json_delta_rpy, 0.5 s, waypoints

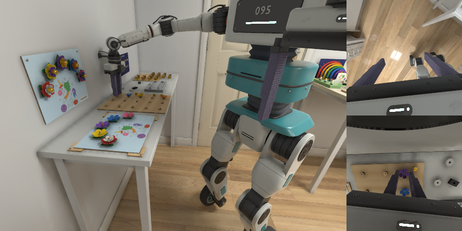R 457 -589 30, 3 -4 -100, -75 -66 0, 32. L 385 275 217, 0 0 -100, 0 -100 0, 128. Base. Camera 686 353 352, -49 -75 -45, -84 54 2

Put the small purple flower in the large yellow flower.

{"right": {"position": {"x": 16.1, "y": 25.3, "z": 40.0}, "rotation": {"roll": 0.0, "pitch": 0.0, "yaw": 0.5}, "grip": 0.23}, "left": {"position": {"x": -0.7, "y": -0.3, "z": 0.0}}}
